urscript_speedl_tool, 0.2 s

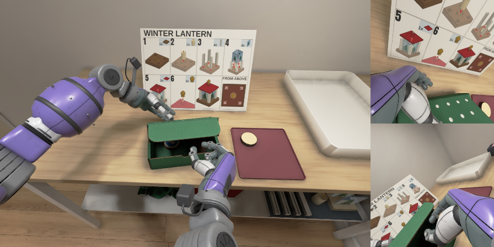R 35 355 239, -43 39 82, 89 0 46, 6, tips 15 32 123, 16 62 124, 7 43 74, -10 40 65. L -49 419 413, 79 50 -37, 4 -63 -78, 90, tips 16 6 124, 21 -99 125, 4 -100 125, -13 -99 122. Base. Head 3 48. Camera 512, 0 74 67, 100 0 0

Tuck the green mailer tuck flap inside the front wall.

speedl(in_tool([0.078, -0.181, 0.000, 0.19, -0.47, -0.08]), a=5) # right
rq_move(255) # right
set_thumb([0.001, -0.002, -0.001]) # right
set_index([-0.002, 0.005, -0.002]) # right
set_middle([0.000, 0.000, 0.002]) # right
set_ring([0.000, 0.000, 0.003]) # right
speedl(in_tool([0.001, -0.004, 0.004, 0.05, -0.03, 0.02]), a=5) # left
rq_move(18) # left
set_thumb([0.000, 0.000, 0.000]) # left
set_index([0.000, 0.000, 0.000]) # left
set_middle([0.000, 0.000, 0.000]) # left
set_ring([0.000, 0.000, 0.000]) # left
set_base([0.000, 0.000, 0.00])
set_head([0.00, 0.00])
